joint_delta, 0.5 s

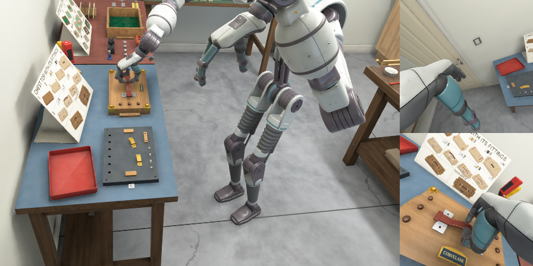R joints 54 71 -70 113 29 -61 79, 602 -407 876, 0 1 -100, 94 -34 0, 7, tips 24 37 134, 27 74 136, 8 55 79. L joints 79 55 -22 103 64 -109 25, 646 427 1414, 0 0 -100, -100 0 0, 119, tips 21 14 152, 30 -130 154, 6 -130 154. Torso joints 555. Base. Camera 1180 1110 1906, -45 -63 -64, -86 51 10

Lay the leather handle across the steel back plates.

R496497500495499501506501t500499500i500501500m500500500 B500500500
